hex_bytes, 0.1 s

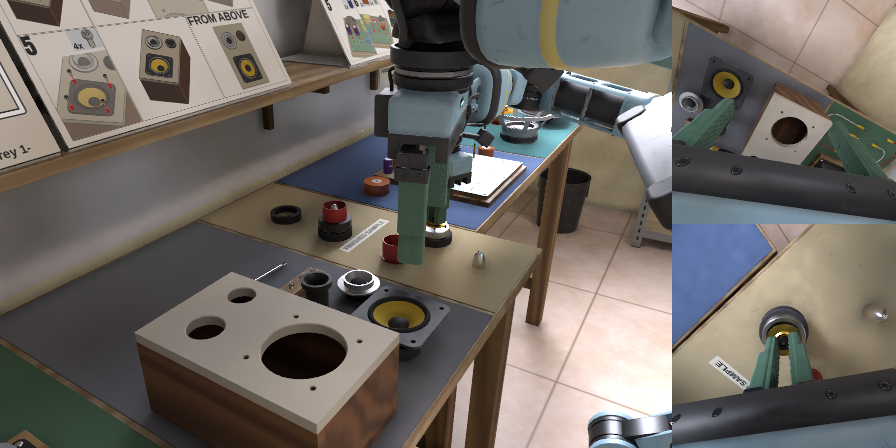R 170 417 901, 0 100 0, 51 0 -86, 13. L 76 215 456, 0 100 0, -32 0 -95, 110. Base. Camera 1250, -1 43 90, 100 2 0

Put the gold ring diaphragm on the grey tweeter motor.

7FF800828800800800FF2800800800800800800000800800800
